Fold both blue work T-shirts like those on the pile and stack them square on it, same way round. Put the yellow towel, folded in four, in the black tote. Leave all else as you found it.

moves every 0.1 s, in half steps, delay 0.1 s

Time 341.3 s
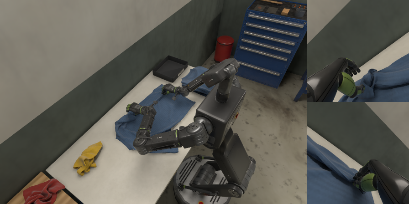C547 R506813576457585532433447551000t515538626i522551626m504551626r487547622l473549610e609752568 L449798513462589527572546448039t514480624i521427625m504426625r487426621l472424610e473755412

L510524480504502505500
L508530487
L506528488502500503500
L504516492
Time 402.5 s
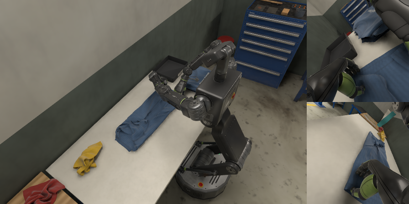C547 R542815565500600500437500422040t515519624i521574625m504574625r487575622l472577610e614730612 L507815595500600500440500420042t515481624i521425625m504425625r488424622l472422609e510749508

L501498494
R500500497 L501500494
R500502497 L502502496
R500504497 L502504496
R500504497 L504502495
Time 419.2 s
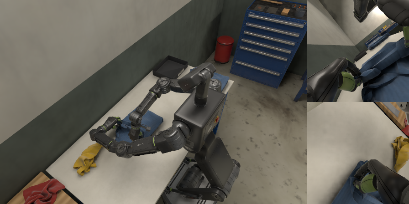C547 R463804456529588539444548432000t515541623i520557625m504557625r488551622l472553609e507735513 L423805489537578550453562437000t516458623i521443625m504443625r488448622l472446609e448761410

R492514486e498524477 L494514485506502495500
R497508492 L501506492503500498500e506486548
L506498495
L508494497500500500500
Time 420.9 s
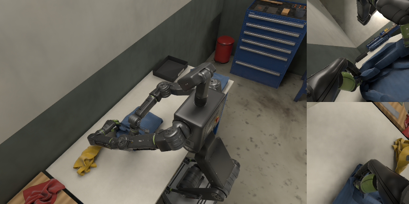C547 R461808453527589537444546431000t515541623i521557625m504557625r488552622l472554609e508741509 L421808486540576552455566440000t516458623i521443625m504443625r488448622l472446609e449759419

R494496489490500507500t500486501i500510500m500509500r500509499l500512500e508526501 L496494488493500508500t499514501i500490500m500491500r500491499l500489500
R487498482487500510500t500489501i500506500m500505500r500507500l500507500e510534497 L489496478489500508500i500493501m500494501r500493500
R486498478486500511500t500492500i500507500m500506500r500507500l500507500e509528498 L483494473489500508500t500508501i500494501m500495501r500494500l501492500
R486498478487500512500t500496500r500506501 L485496473487500510500i500497500m500497500r500494500l501495500
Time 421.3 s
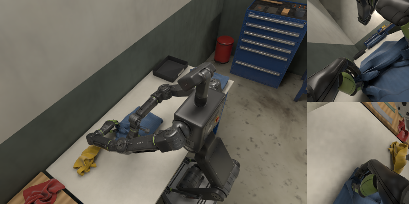C547 R458808450523593529442537427020t515529624i521565625m504564625r488563621l472566610e510747510 L418808482536581547452559436022t515471624i521435625m504435625r488436621l472434609e448759413

R486496478485500513500 L485494473488500511500
R486496478484500512500t500498500i500502500m500502500r500502500l500502500 L487494475488500511500t500501500i500498500l500498500
R486496478486500511500 L487492475489500508500t500501500i500499500
R486494478487500510500r500502500 L488490477489500508500i500499500m500499500r500499500l500498500
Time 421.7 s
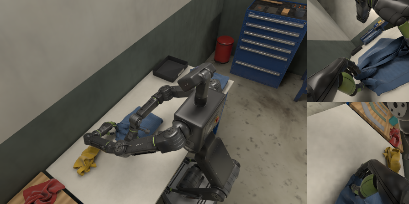C547 R454808445514597519439524424027t515526624i521568625m504568625r488568622l472570610e511750511 L414808476530587539448549431027t515474624i521432625m504432625r488432621l473430609e446757408

R487490480489500508500 L489488478489500508500t500501500l500499500
R489488481489500508500t500498500i500501500m500502500r500502500l500502500 L490486480489500508500t500502500i500498500m500498500r500498500l500498500
R497478490492500509500 L497476490490500510500i500499500
R508468501493500508500t500498500i500502500r500502500l500502500 L507466500490500507500t500502500i500498500m500498500r500498500l500498500e493478470
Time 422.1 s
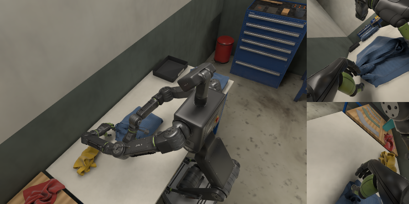C547 R451806440509599511438514423029t515525624i521569625m504569625r488570622l472572610e511752510 L411806472525591532445540427030t515475624i521431625m504431625r488430621l473428609e444754404

R512462506492500506500r500501500 L512460503490500507500
R512462509492500506500t500498500i500502500m500502500r500502500l501502500 L511460504490500507500t500502500i500498500m500498500r500499500l500498500
R513462508492500506500r500501500e501476529 L511460504490500507500r500499500l500499500
R512462506494500505500t500498500i500502500r500502500l500502500e500466530 L508460504493500508500t500502500i500498500m500498500r500498500l500498500
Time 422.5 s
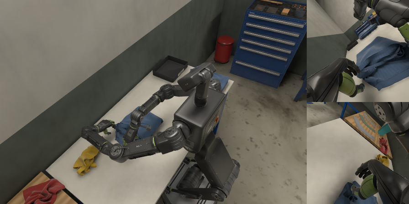C547 R452798441503600505438506422033t515523624i521571625m504571625r488572622l472574610e513751515 L412798472519595525443532424033t515477624i521429625m504429625r488429621l473426609e443750397

R512464506494500505500r500501500e502478523 L511462504493500508500i500499500l500499500
R511466504494500505500e507492520 L510464503492500506500r500499500
R508476504495500504500e504494512 L507474502495500504500
L506490501
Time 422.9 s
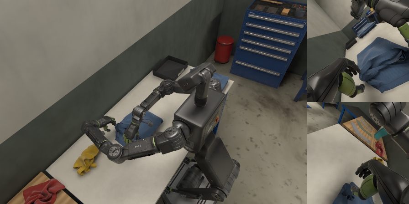C547 R454791442500600500437500422035t515522624i521573625m504572625r487573622l472575610e514746521 L413791473515597520441524423036t515478624i521428625m504427625r488427621l473425609e442746394

hold
L503498500500500500500
R504498502r500499500 L504498502498500501500m500501500r500501500
R509500518498500501500t500505500i500498500m500499500 L515498514494500505500
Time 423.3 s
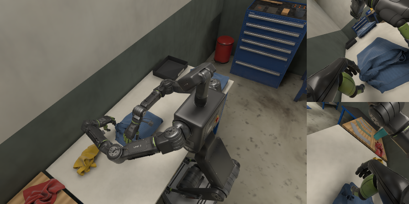C547 R454791442500600500437500422035t515522624i521573625m504572625r487573622l472575610e514746522 L413791473514597519442524422036t515479624i521428625m504427625r488427621l473425609e441745394

R513502535495500504500t500499500i500501500m500501500l500499500 L527500527489500508500t501499500m499500500l500501500
R518504544494500505500t500504500i500498500m500499500 L532502533487500510500i500501500m500501500r500501500
R519504543494500505500t500498500i500501500m500501500r500499500l500498500 L532504533487500510500i500501500m499500500r500501500l500502500
R517504540495500504500t500504500i500497500m500499500 L531502532488500511500t500495499i500503500m500502500l500501500
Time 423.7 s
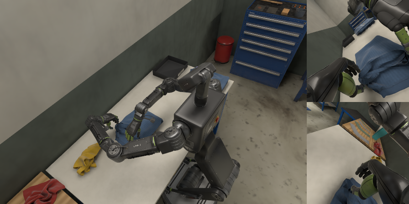C547 R456792449497600497437496422033t515524624i521572625m504572625r488572622l472574610e518748528 L418792478509599511441514421035t515478624i521428625m504428625r488428621l473426609e441745395

R516506538495500504500t500498500i500501500m500501500r500499500 L531502529488500511500t500499500i499500500m501500500r500501500l500501500
R517504540495500504500t500504500i500498500m500499500r500499500 L530502530487500510500t500495500i500502500m500501500l500501500
R515506541494500505500t500499500m500498500r500499500l500499500 L531506532487500510500t500502500i500500501r500501500
R510516540492500506500t500503500i500498500m500499500r500499500 L529512529486500511500t500496500i500503500m500502500l500501500
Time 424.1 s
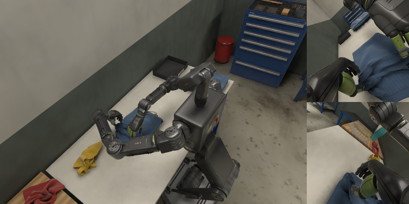C547 R459793457494600493438491422031t515525624i521571625m504572625r488571622l472573610e525751536 L424793484502600502440502420030t515475624i521430625m504429625r488429621l472427609e441744400

R506526538490500507500t500499500m500498500r500499500l500499500 L527520523486500511500t500501500i500501500m500502500r500501500l500501500
R505528536489500508500t500503500i500498500m501500500 L526524518487500512500e499494526
R504528532489500508500t500498500i500501500m500501500 L523524515488500511500
R501528519t500504500i500498500m500499500 L513522508492500506500
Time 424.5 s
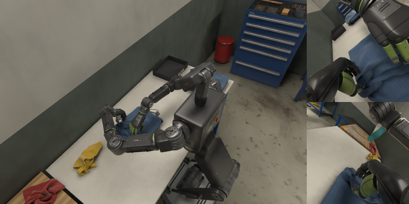C547 R460799465489598485438481424028t515526624i521569625m504570625r488570622l472572610e533756542 L428798489493599491440489421029t515475624i521431626m504431625r488430621l472428609e440743405

R501528504t500498500i501500500 L507524502497500502500
R500526497 L500528497
R500524497t500502500i500496500m500496500r500495500l501495500 L499524496t500496500i500505500m500505500r500504500l500505500
R498516494m500496500 L498514494
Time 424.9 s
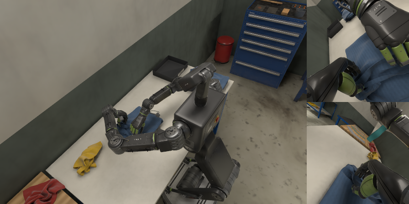C547 R459805467488598484438479424028t515525624i521568625m504569625r488570622l472572610e536760542 L429804489492599488441486421029t515475624i521431626m504431625r488430621l472428609e441744407

R494506489t500505500i500495500m500496500r500495500l500495500 L497506492t500496500i500506500m500505500r500504500l500505500
R492500486i500495500m500496500r500495500l500495500 L496502491t500496500i500506500m500505500r500504500l500505500
R493500488t500503500i500495500m500496500r500495500l500495500e488496491 L497500492t500496500m500505500r500504500l500505500
R497500492t500503500m500496500e492494496 Lr500504500
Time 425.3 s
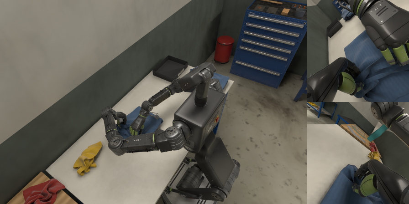C547 R458807464488598484439480424018t515530624i521562625m504564625r488563622l472565610e535761540 L428806487492599489441486421017t515470624i521438626m504438625r488436621l472435609e441746406

Rm500496500 L502498499t499500500m500501500r500506500l500504500
Rt500501500m500501500r500495500l500495500 Lt500496499i500504499m500501500r500509500l500507500
Rt500506499i500496499m500499500r500495500l500495500 Lt500496500i500503500m500503500r500504500l500502500
Rt501511497i500493498m500498499l500495500
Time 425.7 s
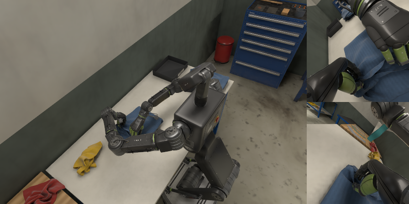C547 R457807464488598484438480424013t515533624i521559625m504561625r488558622l472560610e534760539 L428806487492599489441486421011t515467624i521442625m504440625r488443622l472442609e441746406

Rt501512496i500492498m500496499r500498500 Lt500499500i500499500m500501500r500499500l501499500
R503498500t501509497m500496499r500498500l500498500 Lt500496499i500504499m500502499r500505500l500506500
Rt500505498 L504498502t501490497i500507498m500503499r500506500
Ri499497499r500498500 Lt501487496i500509498m500504499
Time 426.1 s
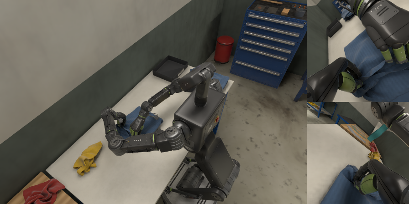C547 R457807464488598484438480424000t516543621i521553624m504557624r488555622l472556610e534760539 L428806487492599489441486421004t515463624i521444625m504443625r488446622l472444609e441745406

Rt500505499i499496499m500499500l500499500 Lm500503499
Rm500499500 Lm500503499r500501500l501501500
Rm500499500r500499500l500498500 Lt501492497i499506497r500502500l500502500
Rt500497503i501499501m500498501r500495500l500495500
Ri501498501l500494500 Li499506498
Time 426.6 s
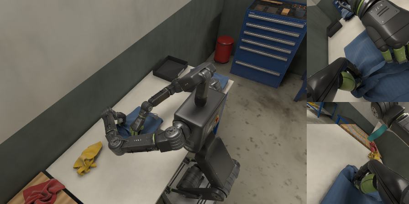C547 R457807464488598484438480424000t515543622i520553624m504556624r488553622l472555610e534760539 L428806487492599489441486421000t515457622i521447625m504447624r488450622l472448609e441746406

Rt500499502i500497500m500497501r500495500
Rt500503501i500495500m500496501
Rt500505500i500495499m500496500
Rt500506500i500495499m500495500
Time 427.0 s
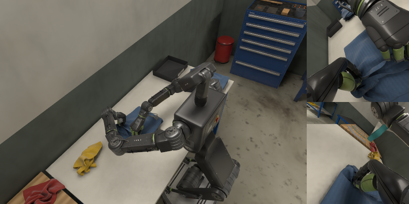C547 R457807464488598484438480424000t515541625i521552626m504553625r487548622l472549610e534760539 L428806487492599489441486421000t515457622i521447625m504447624r488451621l472449609e441746406

Rt500505499i499497499m500499500
Rt501510496i499494498m500498499
Rt502517494i498489496m500495498
Rt502519493i499488495m500494497
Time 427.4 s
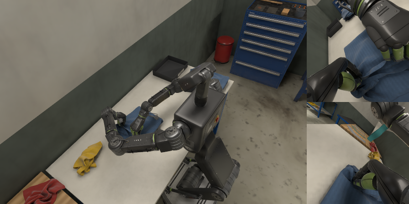C547 R457807464488598484438480424000t514542625i521552626m504550626r488547622l472549610e534760539 L428806487492599489441486421000t515457622i521447625m504447624r488451621l472449609e441746406

hold
R502496499503500498500m501495498 L500496497502500499500
R497494492508500494500 L497494492508500494500
R492492486514500489500 L493494488513500490500
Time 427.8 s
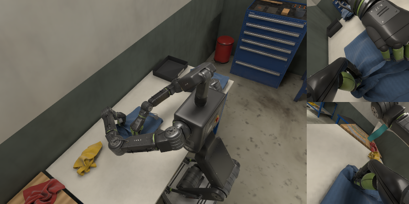C547 R457807464488598485438481424000t514545625i523551626m503549625r488547622l472549610e533760539 L428806487492599489440487421000t515457622i521447625m504447624r488451621l472449609e441746406

R493494483518500487500t502516494 L489494486514500489500
R493492483516500488500 L489494486514500489500
R492492486516500488500 L492494486516500488500
R492492486516500488500 L492494486516500488500
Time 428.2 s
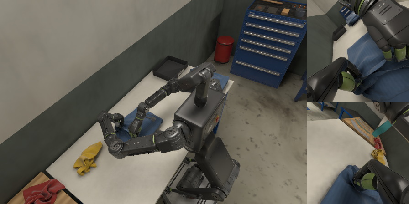C547 R455806461497600496437495422000t514545625i523551626m504549626r488547622l472549610e526755534 L425805485500600499440499420000t515457622i521447625m504447624r488451621l472449609e442748402

R492492486516500488500 L492494486514500489500
R494494485516500488500 L493498488513500490500
R494500485516500491500 L490502487513500490500
R494506485512500493500 L490506487513500490500
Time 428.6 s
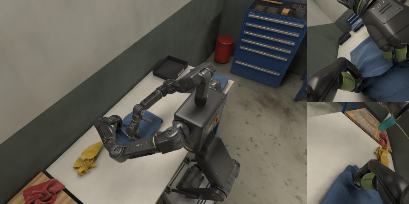C547 R453805458506600508438510422000t514545625i523551626m504549626r488547622l472549610e518750527 L424804482508599511440513421000t515457622i521447625m504447624r488451621l472449609e443751398

R495506486511500492500 L490508487513500490500
R495506486511500492500 L492510486513500490500
R494508485510500493500 L492510486513500490500
R495508486510500493500 L492508486513500490500
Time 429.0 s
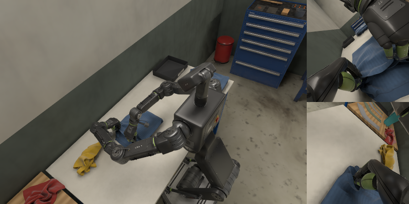C547 R452807455513598517439521424000t514545625i523551626m504549626r488547622l472549610e513748519 L421807480515597521442526423000t515457622i521447625m504447624r488451621l472449609e444754397

R495506486511500492500 L490508487513500490500
R494504489511500494500 L494508489510500493500
Rt501498500i498499500m500501500r500504500l500504500 L499502496505500496500m500502499
R502498499 L502498499
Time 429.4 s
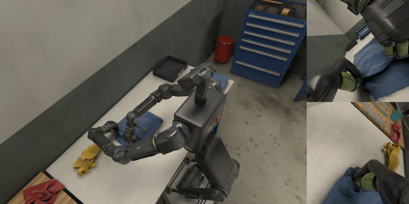C547 R450809452518595524440530426000t514545625i523551626m504549626r488547622l472549610e510747511 L419809477522593529444537426000t515457622i521447625m504447624r488451621l472449609e446757398

Rm500501499
hold
Rt501503499
Rt501504499i500498499
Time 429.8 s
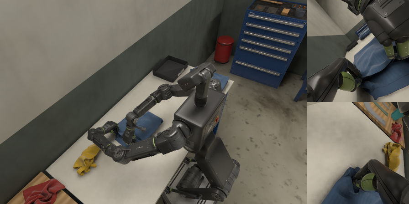C547 R450809452518595525440531426000t514541625i521551626m504550625r488551622l472553610e509747510 L419809477522593530444537426000t515457622i521447625m504447624r488451621l472449609e446757398

hold
Rt501504499m500499500
hold
hold
Rt501503499i500501500
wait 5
Ri501501500
hold
hold
Rt501502499i500502500
hold
hold
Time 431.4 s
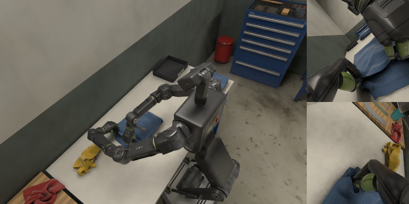C547 R450809452518595525440531426000t514540625i522549625m504550625r488551622l472553610e509747510 L419809477522593530444537426000t515457622i521447625m504447624r488451621l472449609e446757398

Rt501503499
Rt501504499
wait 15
Rt500503499
hold
hold
hold
hold
hold
hold
Rt501503499
hold
hold
Rt501504499
hold
hold
Lm501502500
Rt501503499
Li499507497
hold
hold
Rt501504499
hold
hold
hold
Ri501502500
hold
Rt500503499
hold
hold
Rt501503499
Ri500502500
hold
Rt501504499
hold
hold
hold
hold
hold
hold
hold
hold
hold
hold
Rt500503499
hold
hold
R502496499497502502500t501503499i501503501 L499500496
R502492496494502505500t501501499i501507502m500502500r500502500l500502500 L497502492
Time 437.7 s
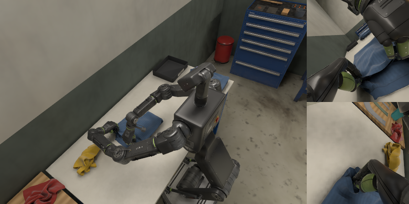C547 R450809452518595524440530426000t513540624i522549625m504550625r488551622l472553610e509747510 L419809477522593530444537426000t515457622i520447625m504447625r488451621l472449609e446757398

R500492497494500505500t501495500i501508501m500507500r500507500l500505500 L496504491
R499490496494500505500i500507500r500506500 L498504491
R503486498490500507500t500490500i499508499m500510500r500509500l500508500 L500502493t501496499i500504499m500500499r500498500l500498500
R507480500489500508500t500495500i500509500m500505500r500504500 L500498497498500501500t501505501i501496500m500495500r500491500l499493500
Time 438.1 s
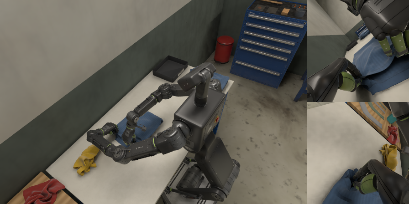C547 R449807451515597519439524425004t514536624i522555627m504556625r488557622l472557610e510747512 L418810475522593530444537426000t515457622i520447625m504447625r488451621l472449609e446757399

R508478504489500508500t500493500i500510499m500508500r500508500l500507500 L502496499497500502500t500513502i501489500m500488501r500485500l500487500
R508478504489502508500i500507500l500506500 L502494499495500504500t500511502i500492500m500492501r500489500l500490500
R513472508488512511500t501494500i499506499m500506500r500507500l500507500e517496540 L494492489492500506500t500512501i500490500m500491500r500490500l502492500
R521466515487524512500t501495500i499505500m500505500r500505500l500506500 L489490481489500508500m500495500l501493500
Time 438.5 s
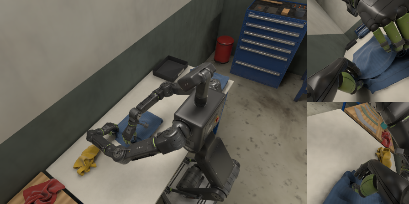C547 R450803451508599511436514424020t514529624i522565625m504564625r487565622l472566610e513748518 L417810474521594527444534425015t515468624i521438625m504438625r488438621l472437609e445757398

R523464518487530512500t501495500m500505500r500505500l500506500 L486488478489500508500r500496500
R525466517487532512500t500496500i500503500m500504500r500504500 L489486481489500508500t500503500i500497500m500497500r500497500l500495500
R522472516492532509500 L496480491490500507500e492478493
R520480517497534502500t500498500i500502500m500502500r500502500l500502500 L503474500493500508500t500502500i500497500m500498500r500497500l500497500
